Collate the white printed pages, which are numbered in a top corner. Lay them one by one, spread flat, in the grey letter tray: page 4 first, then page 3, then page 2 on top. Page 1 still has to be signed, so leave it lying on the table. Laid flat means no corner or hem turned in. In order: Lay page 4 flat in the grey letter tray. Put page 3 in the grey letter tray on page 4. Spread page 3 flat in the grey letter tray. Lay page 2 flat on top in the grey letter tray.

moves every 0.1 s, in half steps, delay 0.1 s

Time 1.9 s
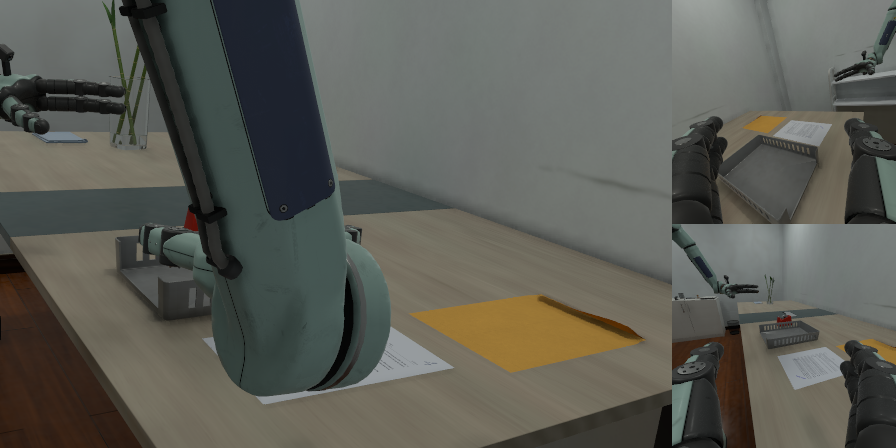C513 R484545415483515597598505517152t500408677i515590678m485590678e462455330 L399536554592507462462518409152t500592677i515409678m485409678e315456537

hold
L510504492499498503500t500496500i500504500m500504500
L523510481498492507500t500493500i500508500m500508500
L539518468497488510500t500490500i500510500m500510500
L553522458496484512500t500490500i500510500m500510500
L562528450495480515500t500491500i500510500m500510500
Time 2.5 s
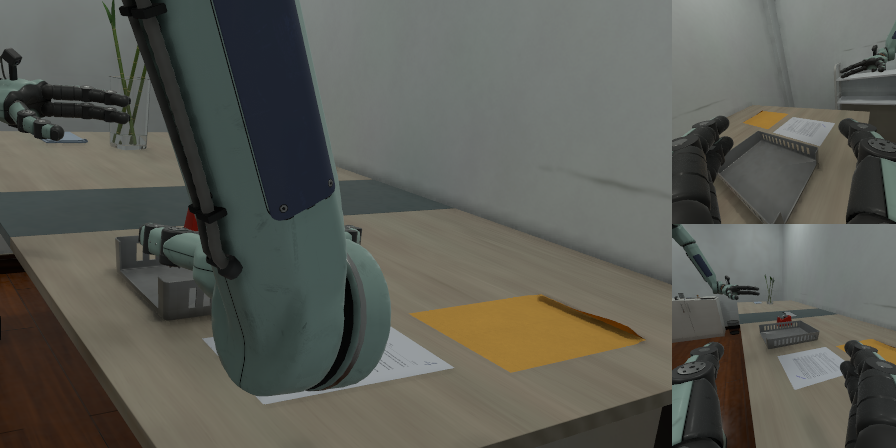C513 R484545415483515597598505517152t500408677i515590678m485590678e462455330 L405539550594511468467514407141t500583677i515419678m485419678e317453536

L570532443496476519500t500493500i500510500m500510500
L571532440495476521500t500494500i500510500m500510500
L569532441495478519500t500494500i500511500m500511500
L566532444496478519500t500493500i500511500m500511500
L563530448496478519500t500493500i500511500m500511500
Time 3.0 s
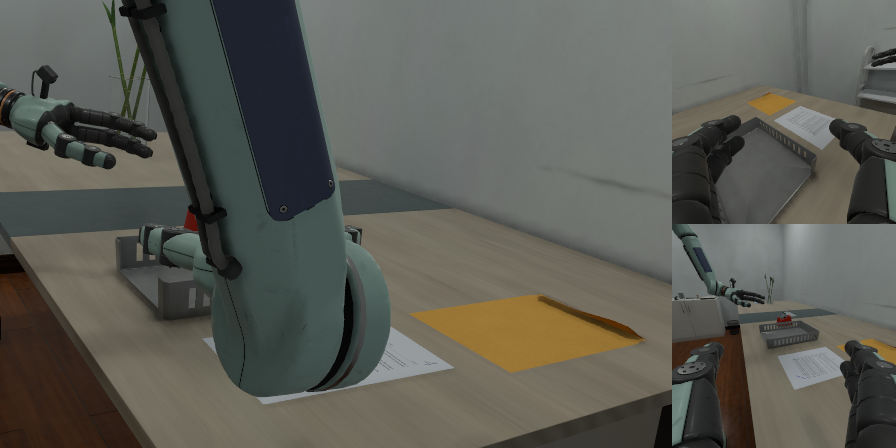C513 R484545415483515597598505517152t500408677i515590678m485590678e462455330 L424548535596524487485506401113t500571677i515436678m485436678e328447532

L562526448496480519500t500492500i500511500m500511500
L562526448496480517500t500492500i500511500m500511500
L562528450496480517500t500491500i500510500m500510500
L560528451496480517500t500491500i500505500m500505500
L562526450496480517500t500491500i500504500m500504500
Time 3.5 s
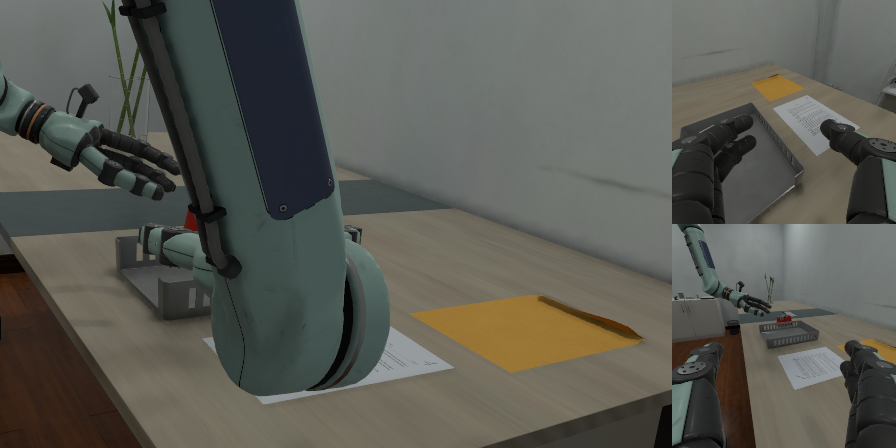C513 R484545415483515597598505517152t500408677i515590678m485590678e462455330 L441556522592539502503500400084t500559677i515452678m485452678e344445527

L563526452496480517500t500491500
L563528452496480517500t500500499i500504500m500504500
L565528451498478516500t500492499i500509499m500509499
L554522458499482513500t500498500i500500499m500500499e574500448
L536512471499488509500t500494500i500502500m500502500
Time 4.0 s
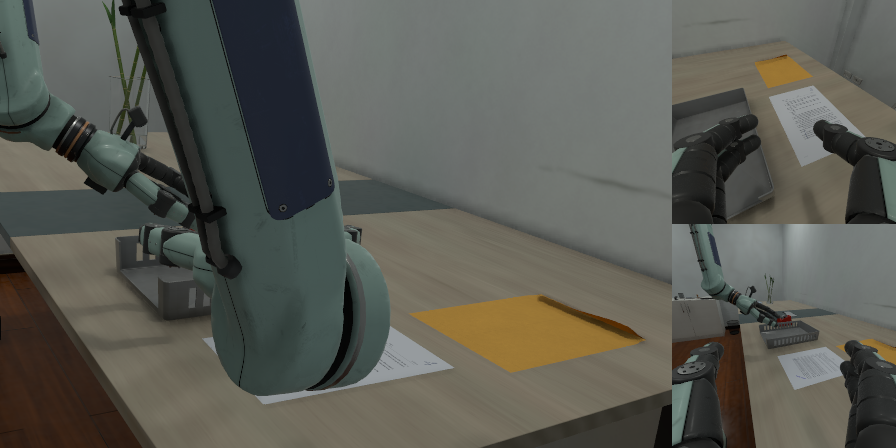C513 R484545415483515597598505517152t500408677i515590678m485590678e462455330 L458564508583553517521498402066t500547676i515459678m485459678e371445513

L520508484498492507500t500499500i500496500m500496500
L515508490498494505500e532492460
L516506487500496504500t500501500i500497500m500497500e540486444
L516508485500496504500e547484428
L515508488500494504500e550484414
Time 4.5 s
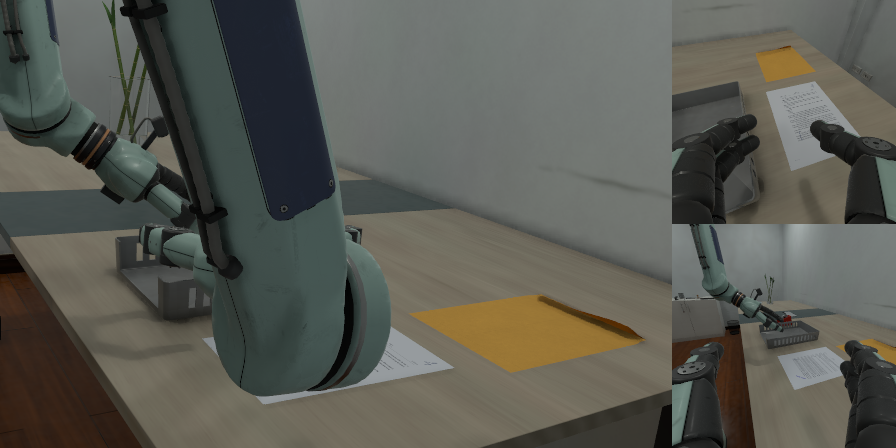C513 R484545415483515597598505517152t500408677i515590678m485590678e462455330 L463567504580557520526498404069t500547677i515455678m485455678e381443501

L517506489500494504500e551486403
L516506487500494504500e547490400
L516506487500494504500e542494398
L518508486500492504500e543502389
L521508483498492505500e544508376
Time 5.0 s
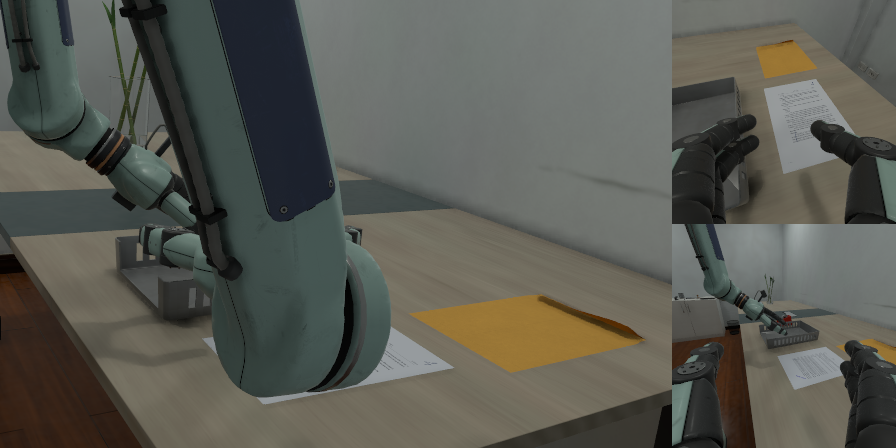C513 R484545415483515597598505517152t500408677i515590678m485590678e462455330 L467569501576560524531497405070t500547677i515455678m485455678e393441475

L524508480498492507500e539514373
L525508482500492506500e532520383
L523510482500490506500e525526394
L523510482500490506500e520528402
L530512478498490507500e518534401
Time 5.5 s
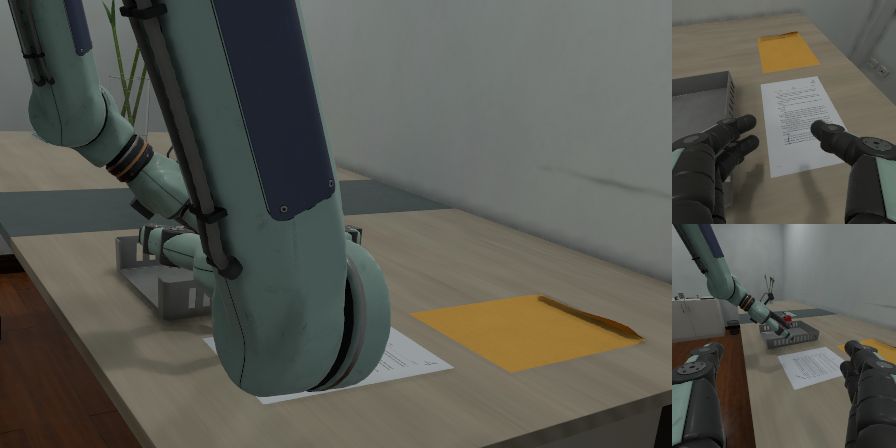C513 R484545415483515597598505517152t500408677i515590678m485590678e462455330 L473571496572564527537498407070t500547677i515455678m485455678e400445451

L541518467497488510500e515546389
L549522462498484511500e512552392
L546520463498484511500e507544418
L536516471499488509500e506532448
L518508486500494506500e503516475
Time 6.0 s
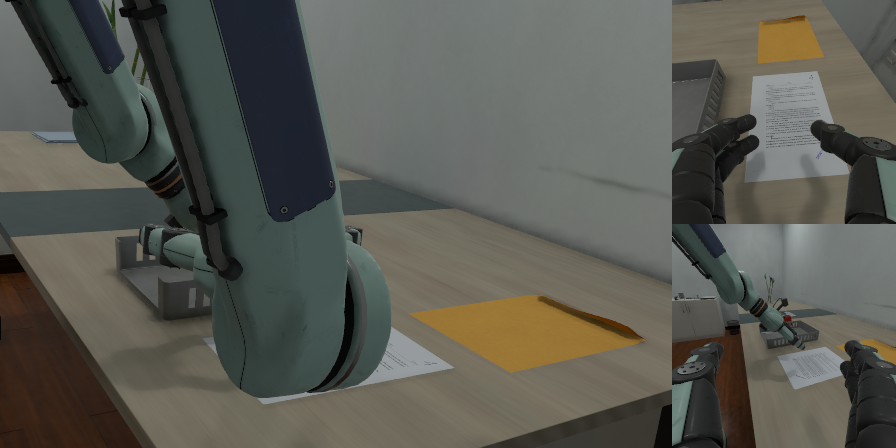C513 R484545415483515597598505517152t500408677i515590678m485590678e462455330 L484576488562571533548499412070t500547677i515455678m485455678e403456426

Le501506491
hold
hold
L502506499494500507500
L506514498491500514500
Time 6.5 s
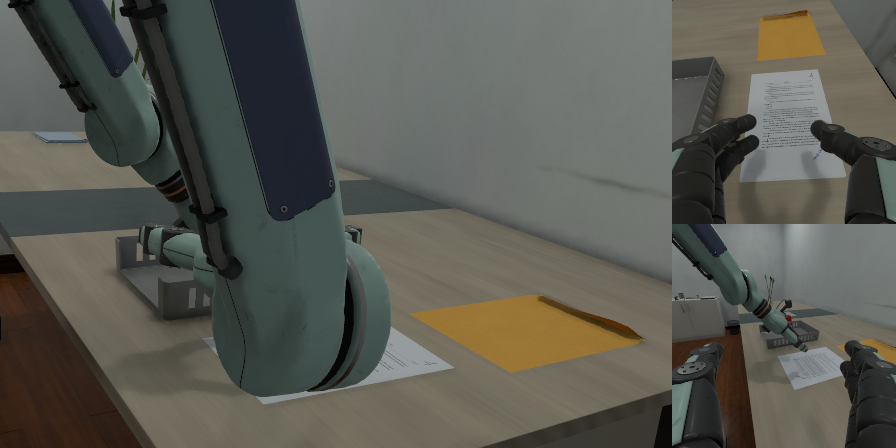C513 R484545415483515597598505517152t500408677i515590678m485590678e462455330 L485577487560573534549501413070t500547677i515455678m485455678e404458423

L507518502487500522500
L507520502485500527500
L510518503485500527500
L510516503485500527500e503496640
L510516503483500528500e502510643
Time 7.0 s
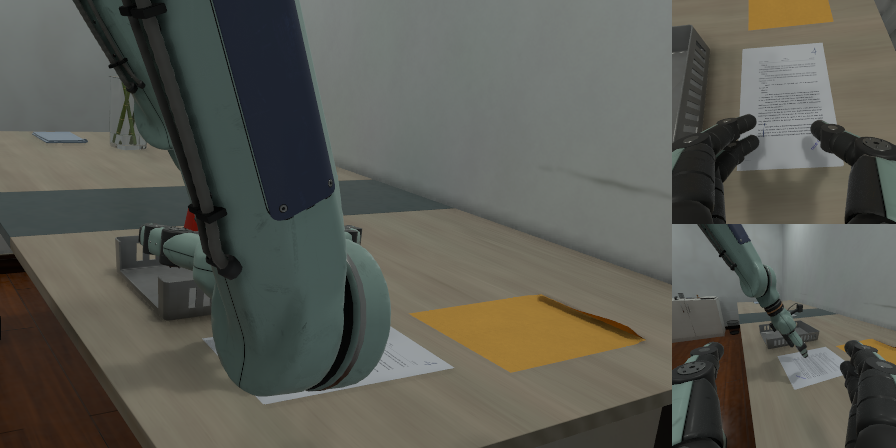C513 R484545415483515597598505517152t500408677i515590678m485590678e462455330 L487583486540589524550501413070t500547677i515455678m485455678e406453454

L511516506483500528500
L510522503482500531500
L511522500480500531500e514566602
L509522501481500529500e515574589
L508522503482502526500e515578567
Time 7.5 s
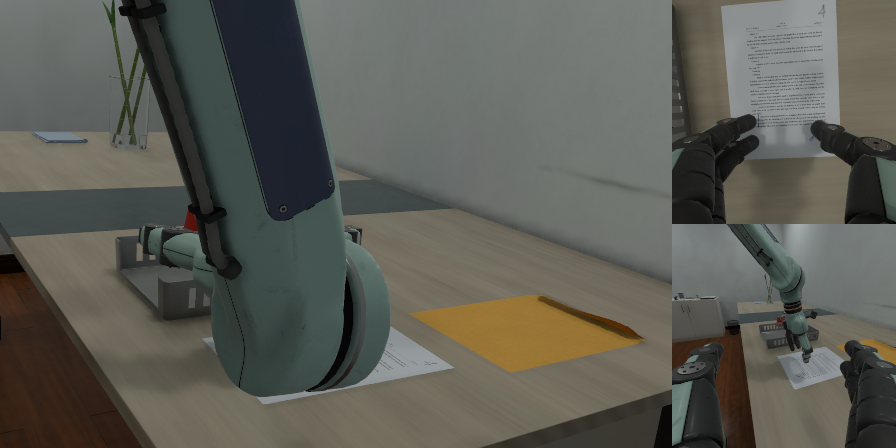C513 R484545415483515597598505517152t500408677i515590678m485590678e462455330 L489588487516598511550501413070t500547677i515455678m485455678e408462477

L504526500485502521500e518576547
L504534500489500517500e516572530
L503540501495500510500e513562523
L500540500e506546521
L500528500
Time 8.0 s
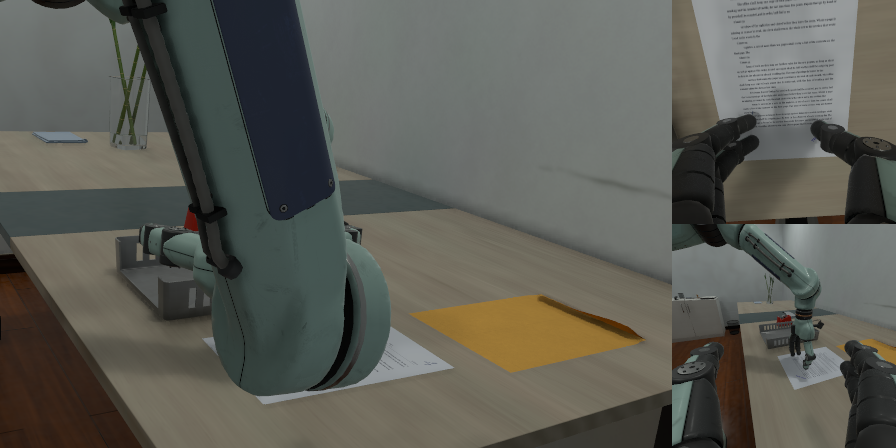C513 R484545415483515597598505517152t500408677i515590678m485590678e462455330 L490597487501600502549501413070t500547677i515455678m485455678e412481489

L499514498
hold
hold
hold
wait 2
L500498500498500501500
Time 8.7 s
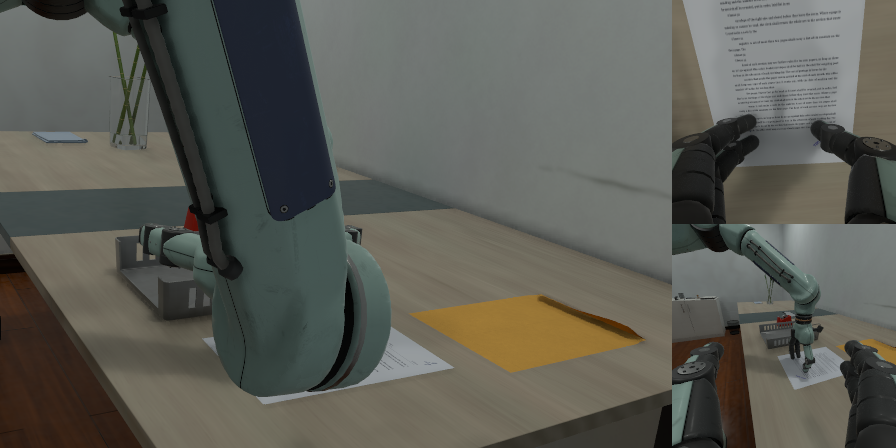C513 R484545415483515597598505517152t500408677i515590678m485590678e462455330 L490599487501600502549501413070t500547677i515455678m485455678e413485490

hold
hold
hold
L500502500
L500504500
L500506500500498500500
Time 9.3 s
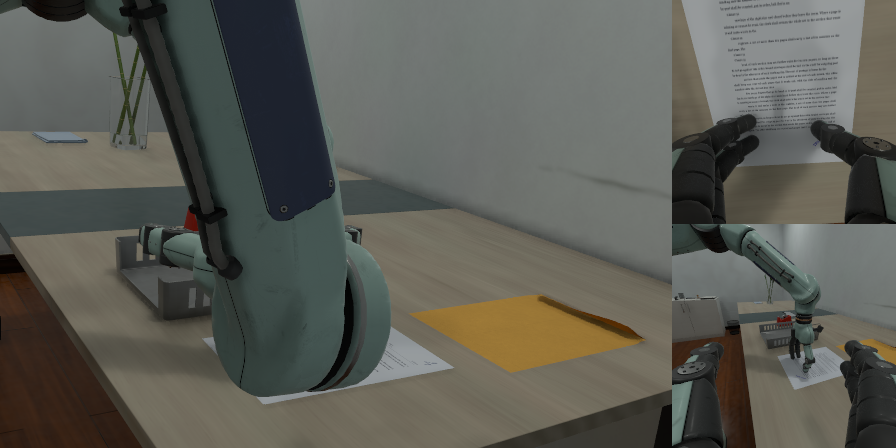C513 R484545415483515597598505517152t500408677i515590678m485590678e462455330 L490599487501600501549501413070t500547677i515455678m485455678e413485491

L500504500
L500504500
L500506500
L500506500
L500506500
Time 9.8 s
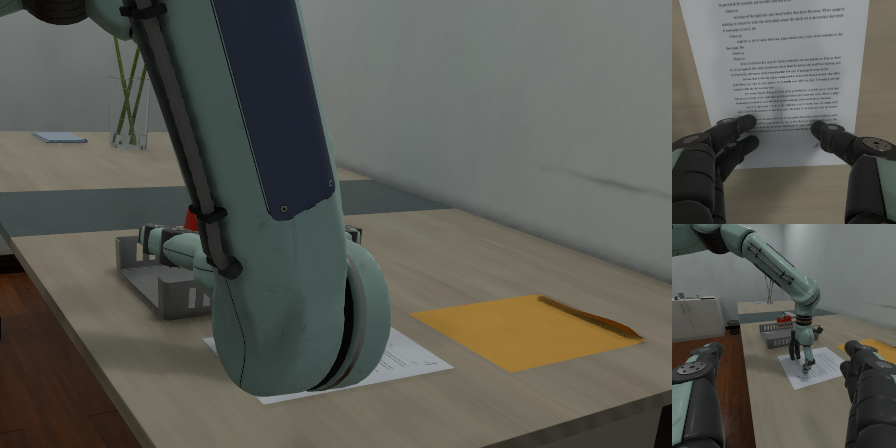C513 R484545415483515597598505517152t500408677i515590678m485590678e462455330 L490601487501600501550501413070t500547677i515455678m485455678e413486491

L500504500
L500504500
L500504500
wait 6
Lm500500501
Lt500501500
hold
hold
hold
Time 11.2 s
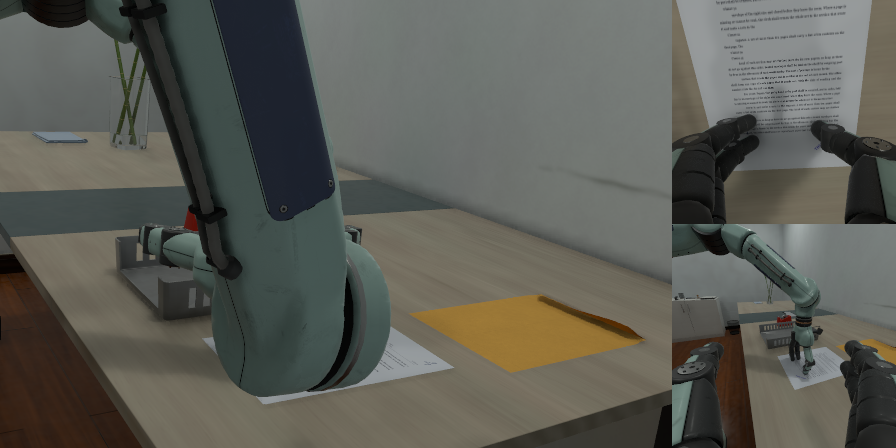C513 R484545415483515597598505517152t500408677i515590678m485590678e462455330 L490602487501600501550501413070t500547677i515455678m485455678e413487490

L500504500m500499500e498506507
Le498506507
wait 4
L498504501
hold
hold
L498506501502500499500
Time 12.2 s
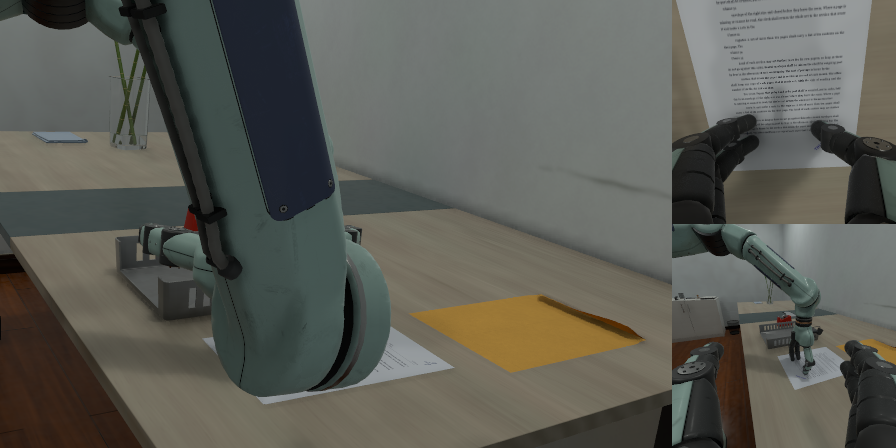C513 R484545415483515597598505517152t500408677i515590678m485590678e462455330 L490602487501600501550501413070t500547676i515455678m485455678e413487491

Le500506506
hold
hold
hold
Lt500501501
hold
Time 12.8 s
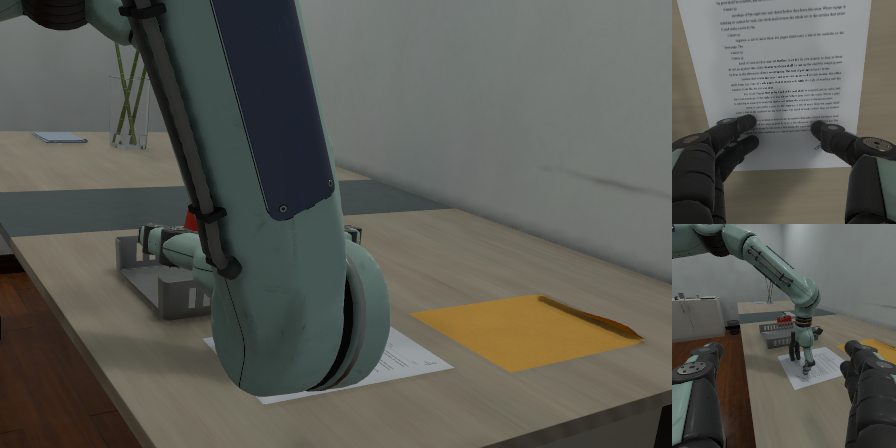C513 R484545415483515597598505517152t500408677i515590678m485590678e462455330 L490602487501600502550501413070t500547676i515455678m485454678e413488492

Lt500502501
L499506503
hold
hold
hold
Le500508504
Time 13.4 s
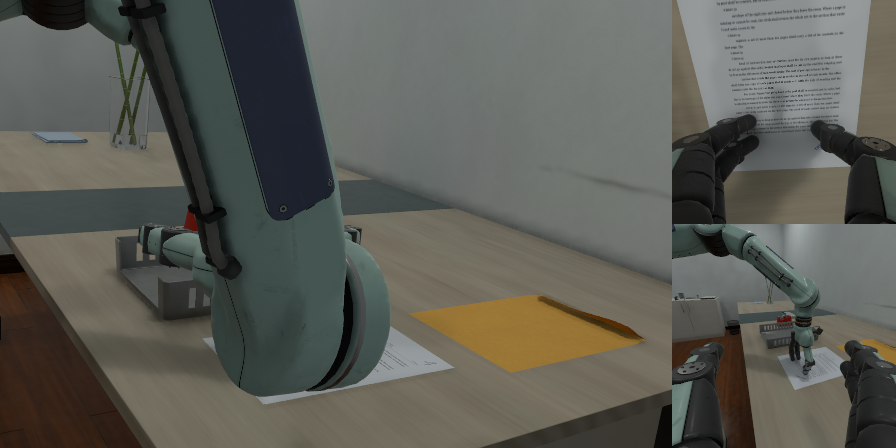C513 R484545415483515597598505517152t500408677i515590678m485590678e462455330 L490602487502600502550501413070t500547677i515455678m485455678e412488493

Lt500502500
hold
hold
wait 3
Lt500499500i500502500m500501500e500510506
Lt500495500i500505500m500505500
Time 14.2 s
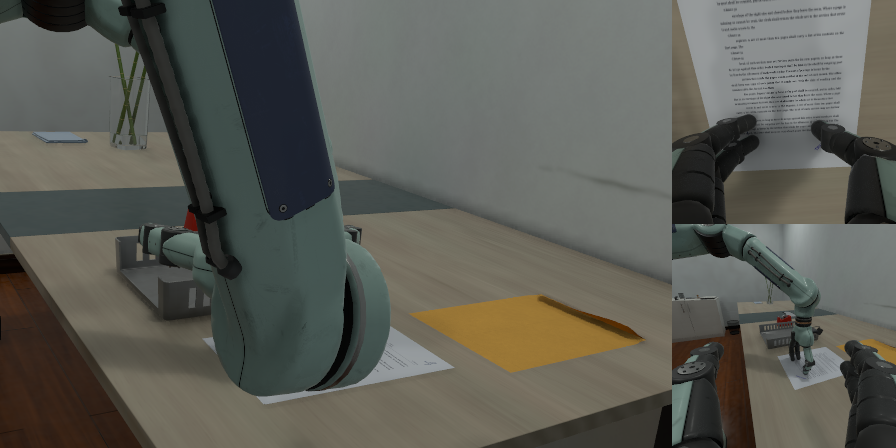C513 R484545415483515597598505517152t500408677i515590678m485590678e462455330 L490602487502600502550501413070t500547677i515455678m485455678e412488493

Lt500492500i500508500m500509500
Lt500488500i500510500m500512500
Lt500488500i500505500m500512500
Lt500489498i500508499m500508499
Lt500478494i500517496m500516496
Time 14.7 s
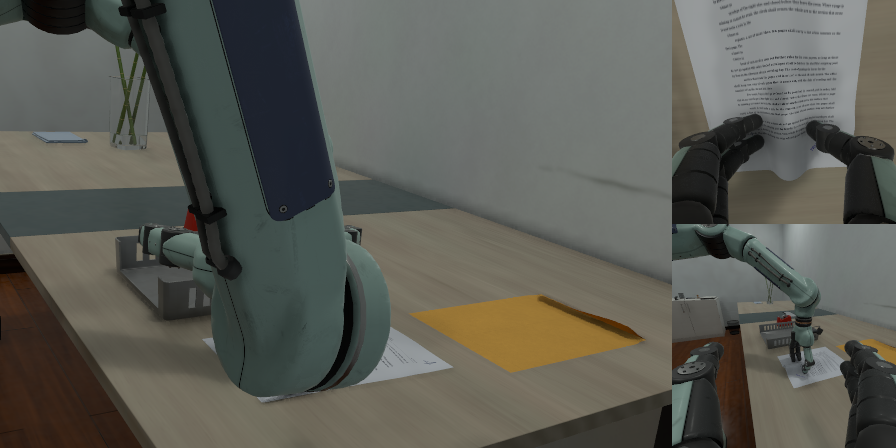C513 R484545415483515597598505517152t500408677i515590678m485590678e462455330 L490602487502600502550501413052t500538677i515464678m485464678e412489494

L498506501t500471490i500524494m500523494
Lt500476492i500521495m500520495
Lt500488497i500514498m500511498
Lt500499502i500506500m500503501
Lt500505504i500500502m500498502
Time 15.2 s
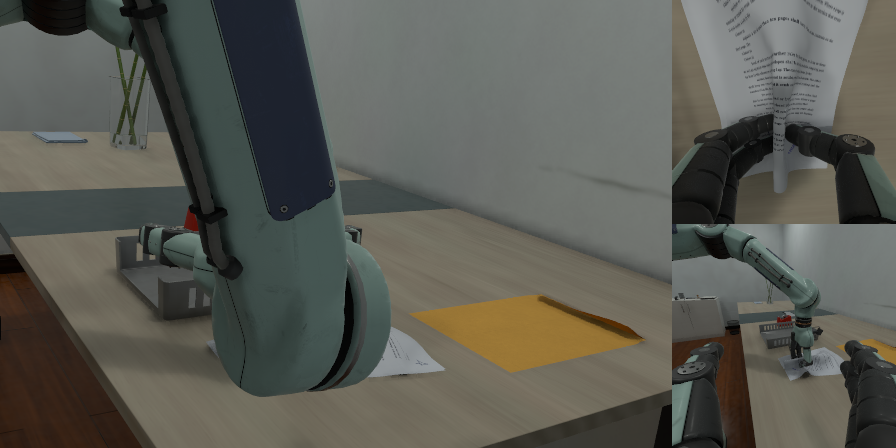C513 R484545415483515597598505517152t500408677i515590678m485590678e462455330 L490602487501600502550501413003t500511669i515485673m485486673e412489494

Lt500509505i500497503m500495503
Lt500511505i500495503m500493503
hold
hold
hold
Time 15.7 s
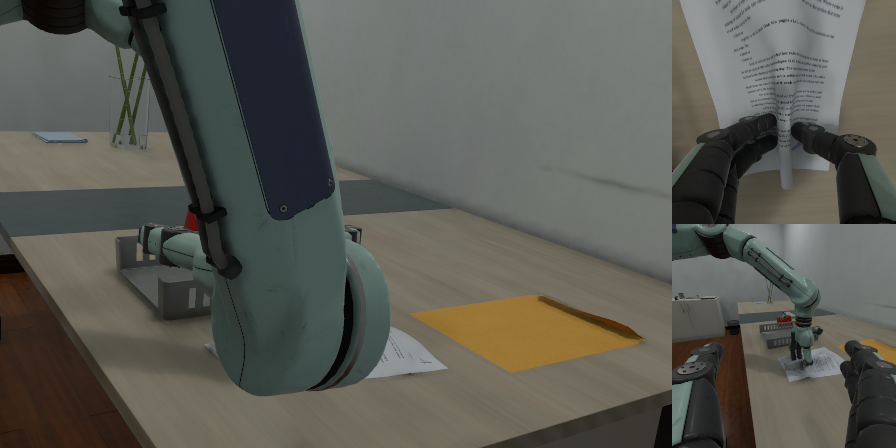C513 R484545415483515597598505517152t500408677i515590678m485590678e462455330 L490602487501600502550501413019t500521675i515481677m485479677e412489494

hold
L500500500
hold
hold
hold
L500500500
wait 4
Lt500502501i500498501m500497501
Lt500510501i500489501m500489501
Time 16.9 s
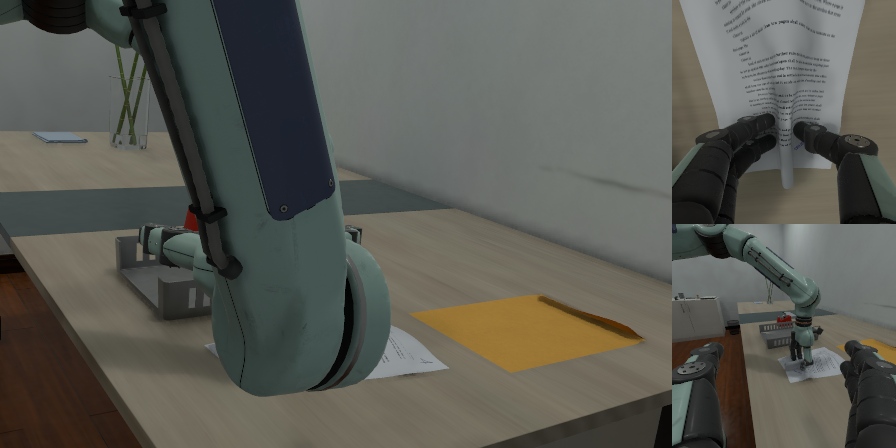C513 R484545415483515597598505517152t500408677i515590678m485590678e462455330 L490601487501600502550501413022t500524676i515479678m485478678e412489494

Lt500518500i500481500m500482500
Lt500518500i500481499m500482500
Lt500515500i500485499
Lt500510500i500493500
Li500498500
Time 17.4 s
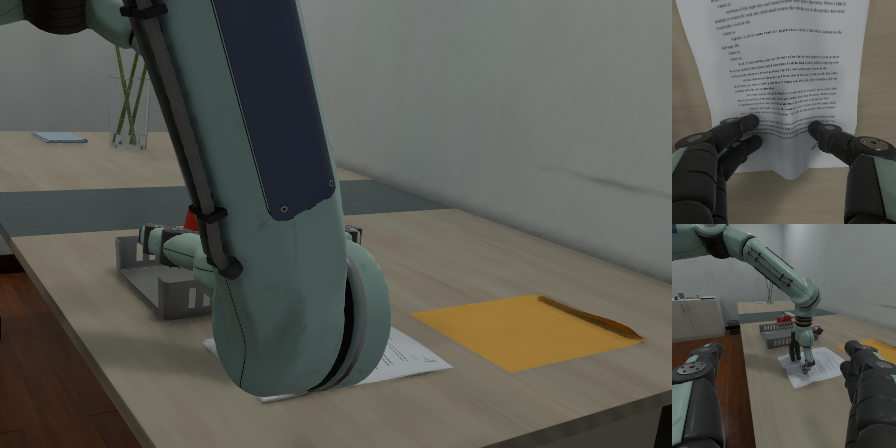C513 R484545415483515597598505517152t500408677i515590678m485590678e462455330 L490602487501600502550501413067t500546677i515456678m485458678e412489494

hold
Lt500500499i500501500m500502500
Lt500492499i500506499m500506499
Lt500485498i500510498m500511498
Lt500483498i500512498m500512498
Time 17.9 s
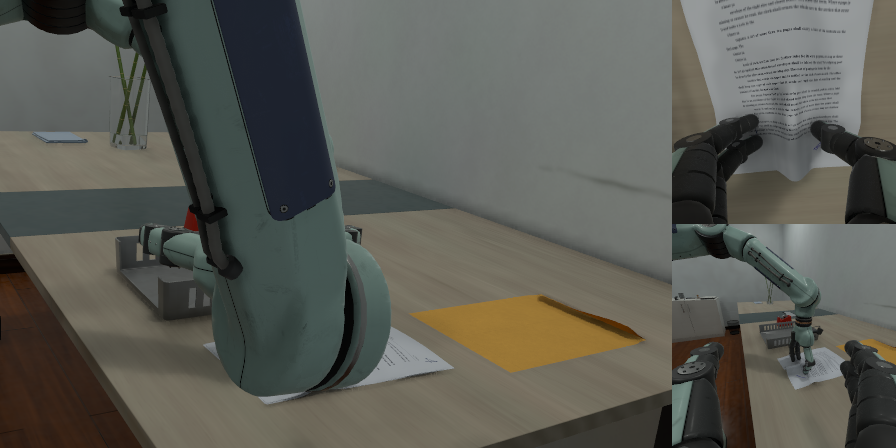C513 R484545415483515597598505517152t500408677i515590678m485590678e462455330 L490602487501600502550501413056t500541675i515461677m485463677e412489494

Lt500490499i500508499m500508499
Lt500496500i500505500m500505500
Lt500500501i500503501m500502501
Lt500501501i500501501
R509502507497502499500 Lt500501501
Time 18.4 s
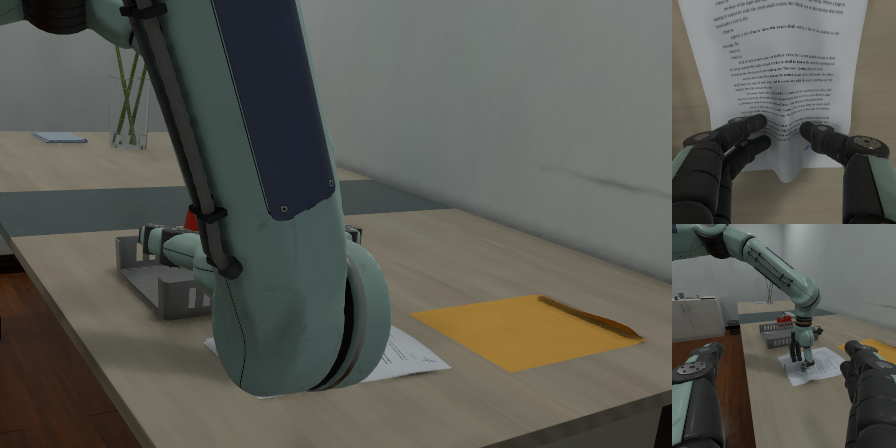C513 R484545415483515597598505517152t500408677i515590678m485590678e462455330 L490602487501600502550501413040t500532675i515469677m485471677e412489494

R525508516495506498500
R542514527490510495500 Lt500501501
R556518534487514494500 Li500500501m500500501
R570520542484516493500
R578522547482518492500
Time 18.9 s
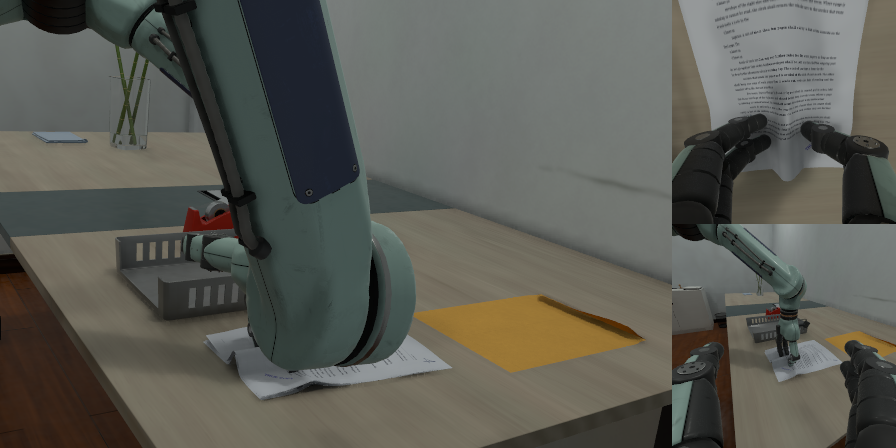C513 R494549421491523597600503509152t500408677i515590678m485590678e463455334 L490602487501600502550501413041t500533676i515469678m485471678e412489494

R581524550479520491500 Li500501500
R584526551479522491500
R584526551479522491500
R584524551479522491500
R583526554479522491500
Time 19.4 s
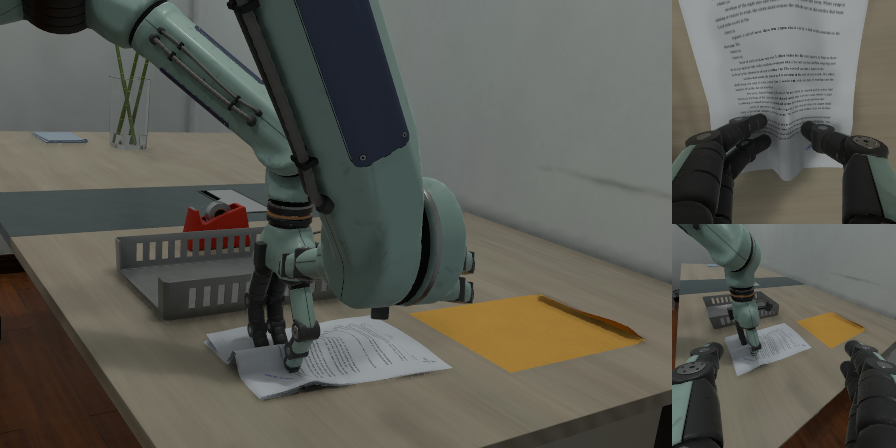C513 R519557436511541591599495491152t500408677i515590678m485590678e467456349 L490602487501600502550501413041t500534676i515469678m485471678e412489494

R580528557479522491500
R571530567483520494500
R559532576485518495500
R548536585486518497500
R538538588486516497500
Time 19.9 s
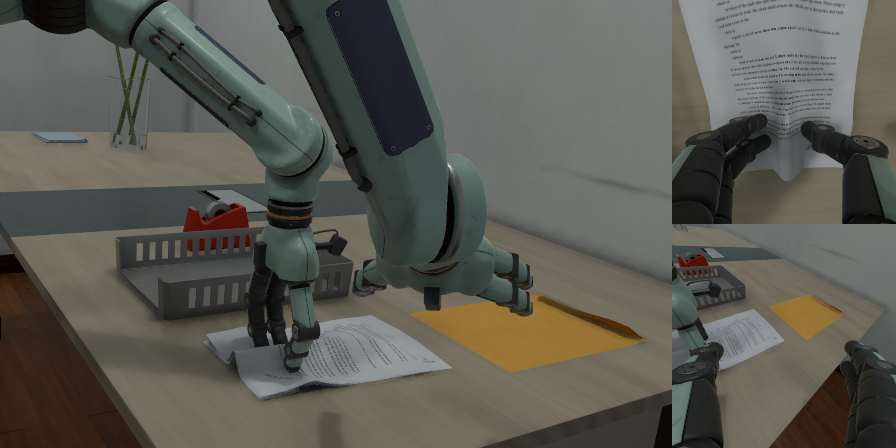C513 R537566454526553581596488477152t500408677i515590678m485590678e470462367 L490602487501600502550501413041t500534676i515469678m485471678e412489494

R535538591489514498500
R533538592489514498500
R533538592489514498500
R533538592490514497500
R534536588490514497500
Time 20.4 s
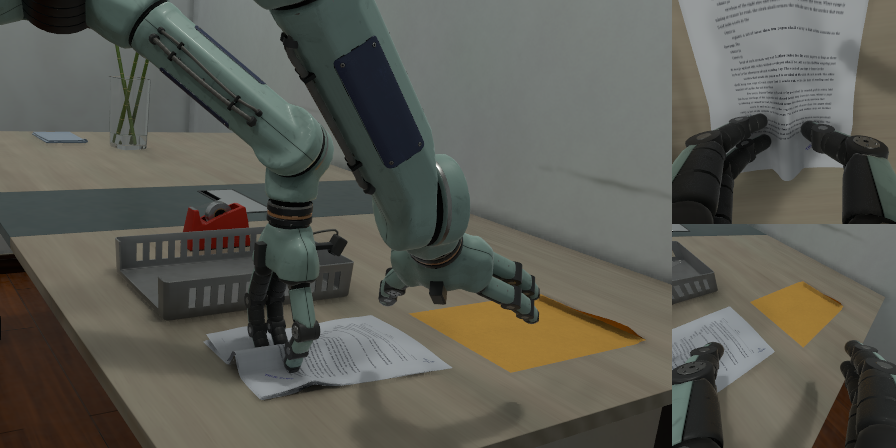C513 R546576476534559573594485468152t500408677i515590678m485590678e471471384 L490602487501600502550501413041t500534676i515469678m485471678e412489494

R532536582491512499500
R527534571493510498500
R520534557495508498500
R513534544495506498500 L500504500
R509532535 L498508501
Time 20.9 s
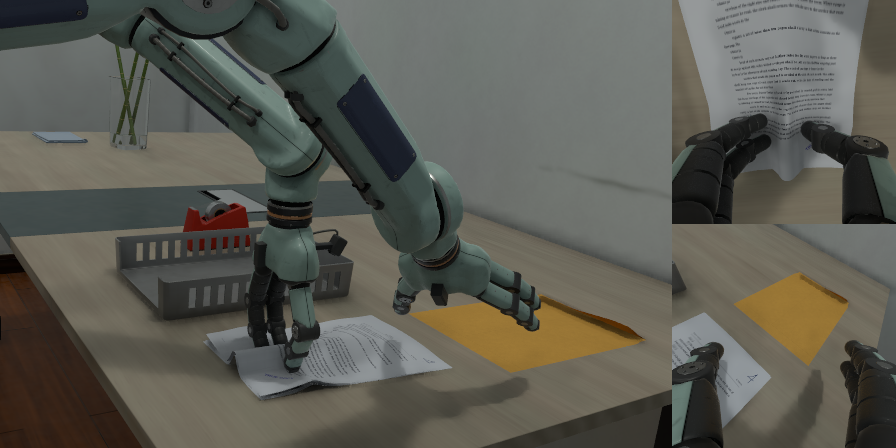C513 R553586495540564565591482462152t500408677i515590678m485590678e467489407 L490602487501600502550501413041t500534676i515469678m485471678e412489494

R505534530499504498500 L499510503e496514512
R504538522 Le498520516
R501538519 L498510501
R501532515
R501522508
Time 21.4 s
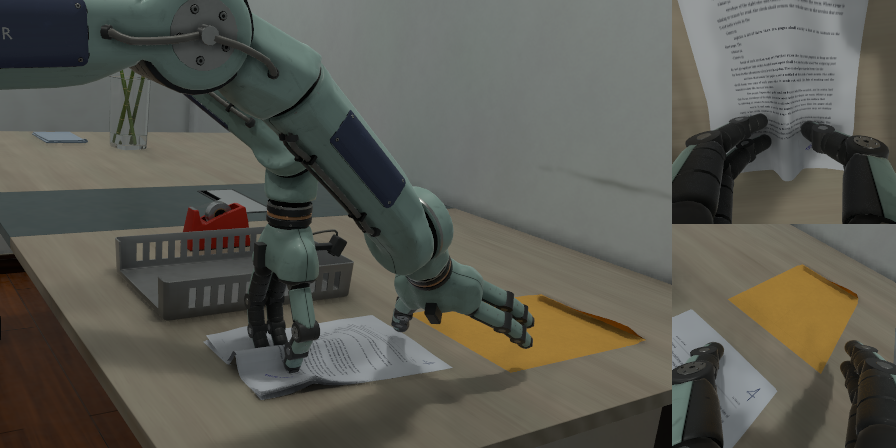C513 R553595501541564564590482460152t500408677i515590678m485590678e466498412 L490602487502600502550501413041t500534676i515470678m485472678e411491496

R501510504
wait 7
R500502500
hold
hold
R501502502
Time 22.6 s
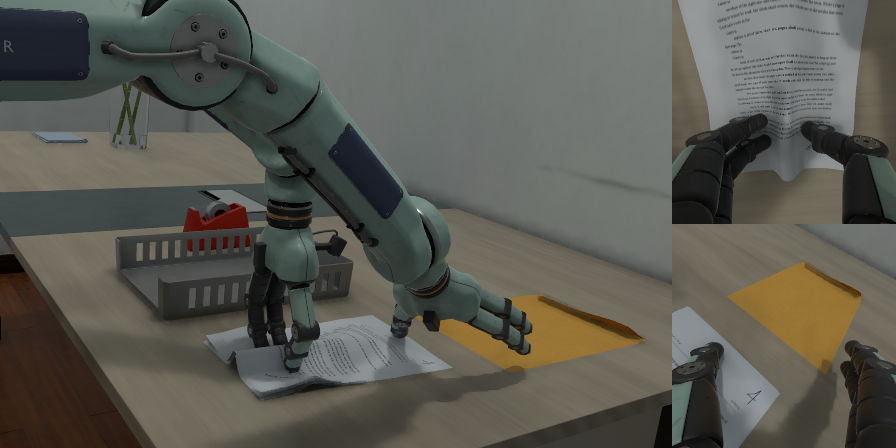C513 R553597501542564564590481460152t500408677i515590678m485590678e466502413 L490602487501600502550501413041t500534676i515470678m485472678e411491496

R501504502
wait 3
R500502500
hold
hold
R500502500
hold
hold
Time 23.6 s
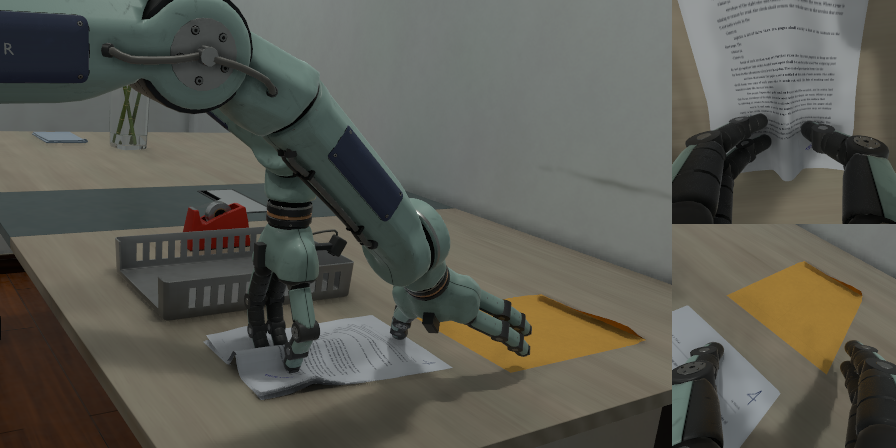C513 R553598501542564564590481460152t500408677i515590678m485590678e466502413 L490602487501600502550501413041t500534676i515470678m485472678e411491496

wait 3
R500504500
R500506500
R500508500
R503506501
hold
hold
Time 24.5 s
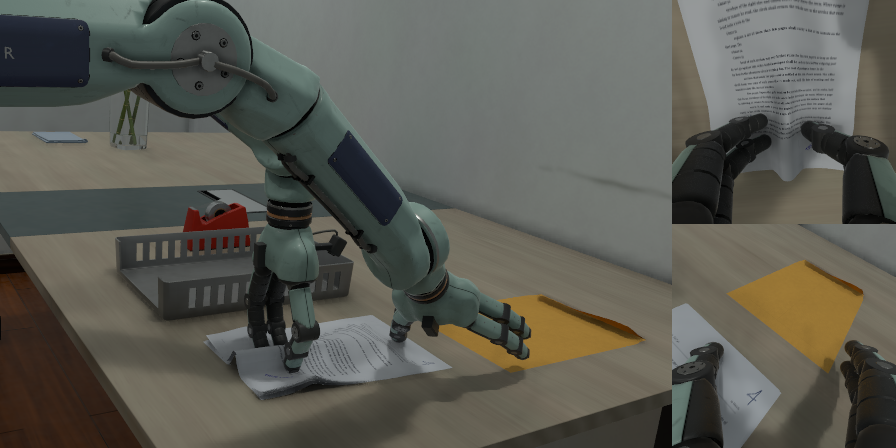C513 R553599501542564564590482460152t500408677i515590678m485590678e466503413 L490602487501600502550501413041t500534676i515470678m485472678e411491496

hold
R500502500
hold
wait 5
R501502502t500501500
hold
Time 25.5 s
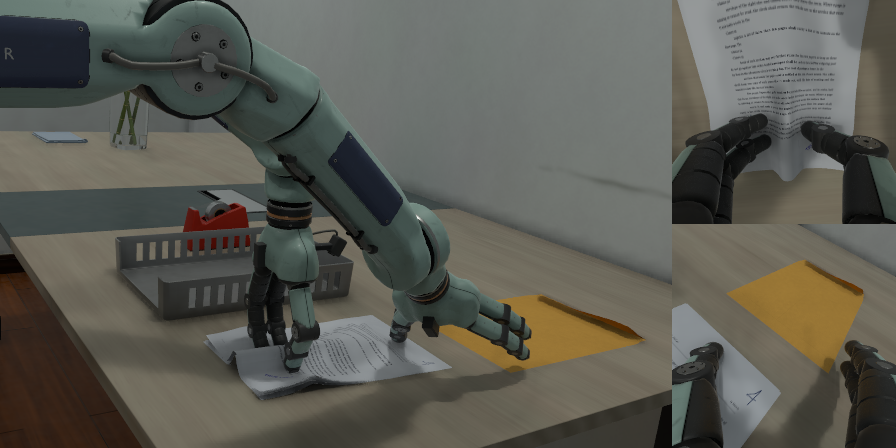C513 R553599501542564565590482460152t500408676i515590678m485590678e466504413 L490602487501600502550501413041t500534676i515470678m485472678e411491496

hold
hold
R500502500
R497504499
R497504497t500500501
R494504496
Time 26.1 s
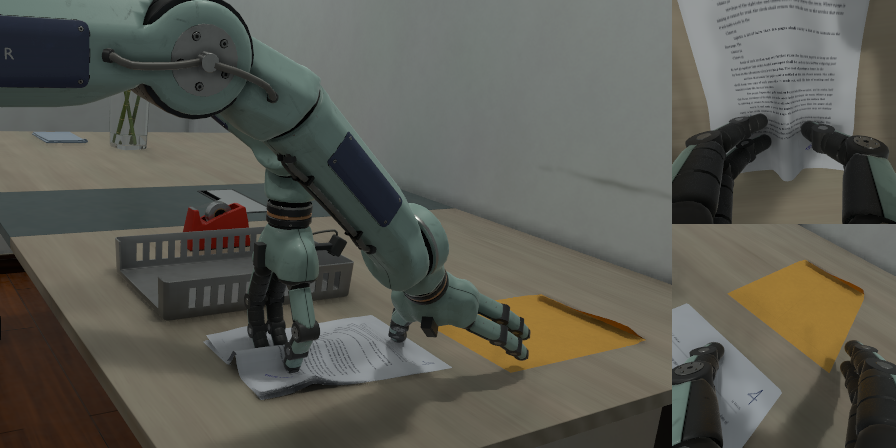C513 R553599501542564565590482460152t500409677i515590678m485590678e466503412 L490602487501600502550501413041t500534676i515470678m485472678e411491496

R491504493
R489504494
R489504494t500498499
R486504492
R486502492
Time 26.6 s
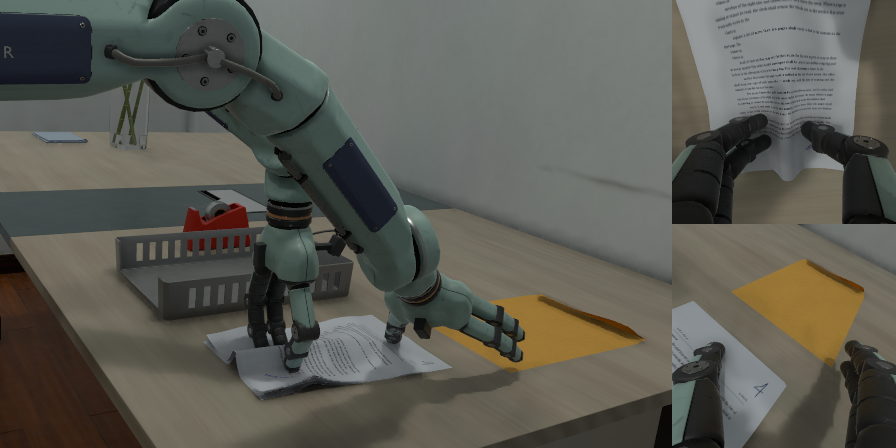C513 R550599499542564565590482459152t500409678i515590678m485590678e469500407 L490602487501600502550501413041t500534676i515470678m485472678e411491496

R489502494t500498499
R489504494t500498499
R490504495t500498498
R492502497
Rt500496498
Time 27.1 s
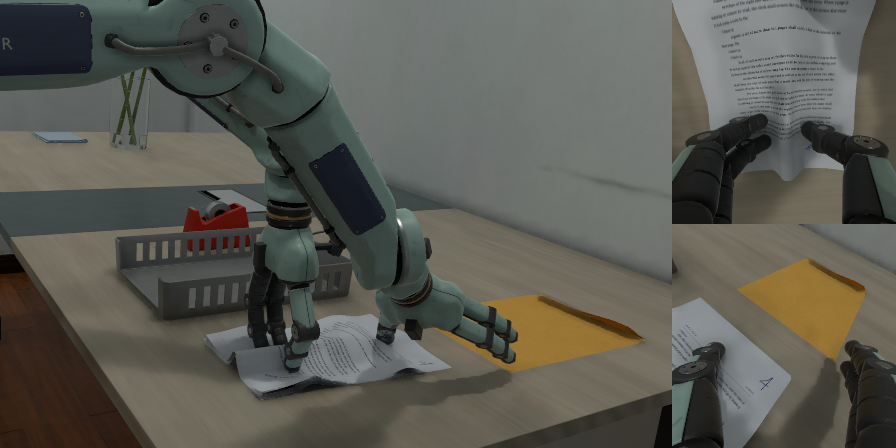C513 R547599498542564565590482459152t500410677i515590678m485590678e469497407 L490602487501600502550501413041t500534676i515470678m485472678e411491496

R497502499
R497504499
Rt500497499
hold
hold
R497502499
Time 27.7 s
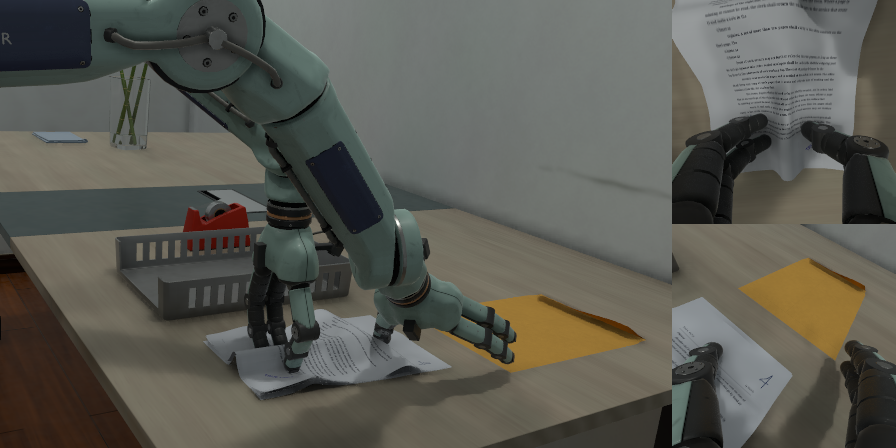C513 R547599498542564565590482460152t500407676i515590678m485590678e469496407 L490602487501600502550501413041t500534676i515470678m485472678e411491496

R495502498
R493502498t500499500
R492502497
R492502497
R496502495t500499499
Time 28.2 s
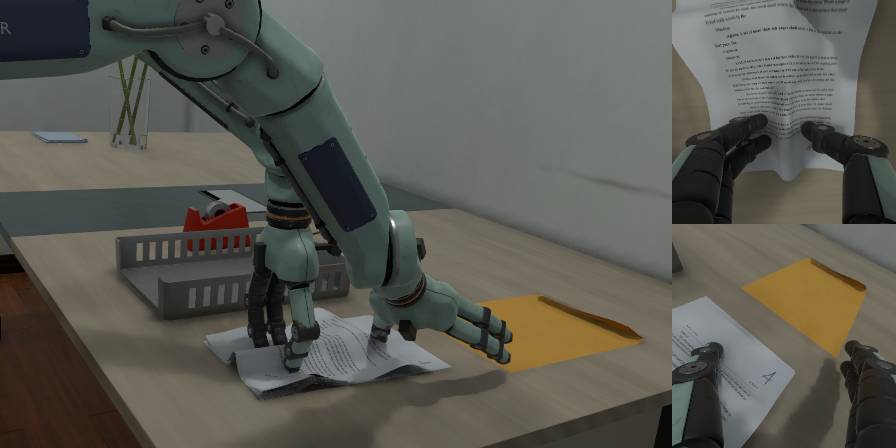C513 R545599497542564565590482460152t500408677i515590678m485590678e468495408 L490602487501600502550501413041t500534676i515470678m485472678e411491496

L498506501
L498504501e498508507
L500498500e495508510
L500494500e497504508
L500490500t500503500i500496500m500496500
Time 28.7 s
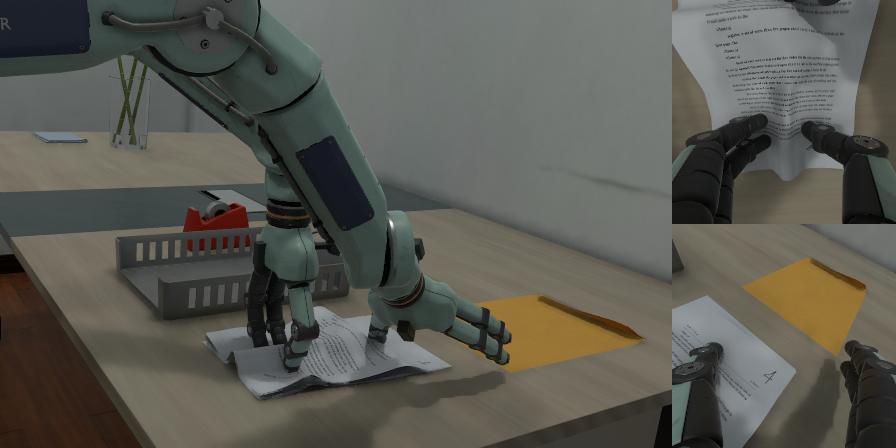C513 R545599496542564565590482460152t500408676i515590678m485590678e467494408 L490601487501600502550501413041t500534676i515470678m485471678e411491498

R500502500 L500490500t500509500i500490500m500489500
Lt500512500i500486500m500484500
Lt500510500i500489500
R500502500 Li500493500
hold
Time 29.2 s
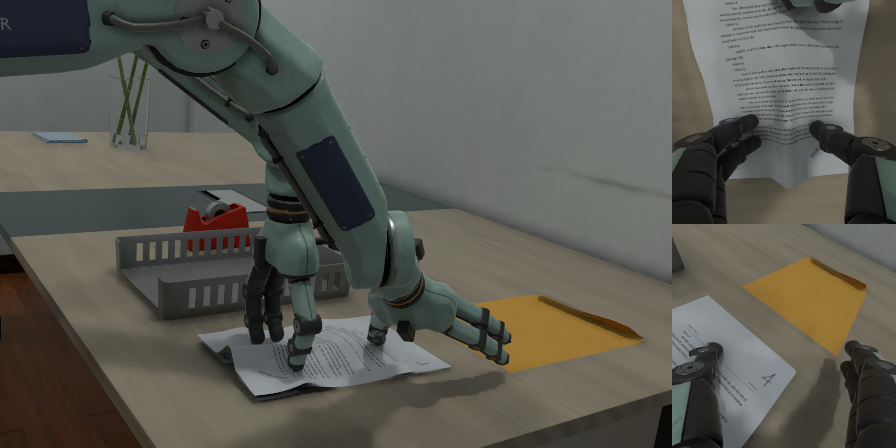C513 R545599496542564565590482460152t500408676i515590678m485590678e468494408 L490600487501600502550501413067t500546676i515456678m485456678e410491498

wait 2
Rt500500501
R501500502
R506490504 L497500497
R509482507t500500499 L494500496
R516482513 L492500497
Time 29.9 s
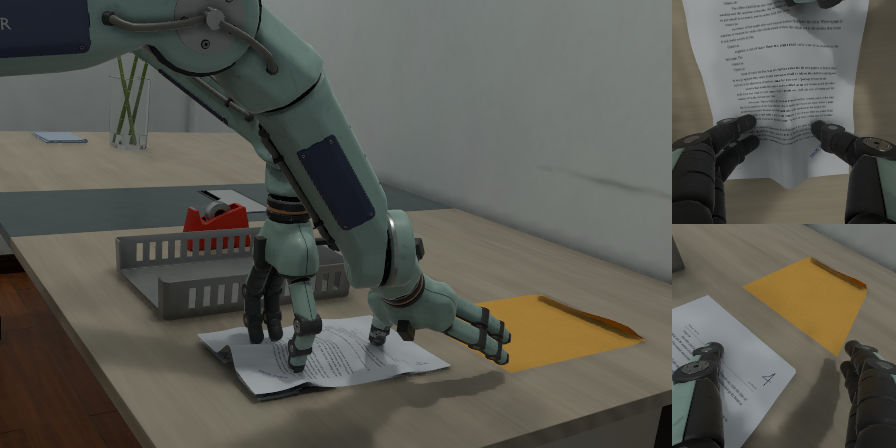C513 R545599497541564564590482460152t500408677i515590678m485590678e468494408 L490600487501600502550501413070t500547676i515455678m485455678e410491498

R523490515e512524487 L495500498
R527498513e503528503 L497500499
R527498513e489522521 L497500497
R526500518e482530537 L495500498
R534506521e477550545 L492502497
